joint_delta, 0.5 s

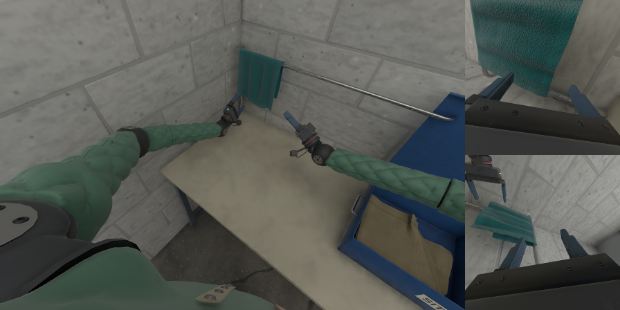R joints 64 37 -95 95 71 39 43, 831 37 337, 47 82 34, -71 11 70, 70. L joints 54 34 -82 55 79 50 83, 1062 315 202, 88 -28 37, 36 -11 -93, 110. Torso joints 914. Base. Head 20 49. Camera 141 28 850, 61 23 -76, 34 -94 0

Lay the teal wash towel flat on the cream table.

R502502503503502496500499 L513531517564526466461500 T453 B500500500
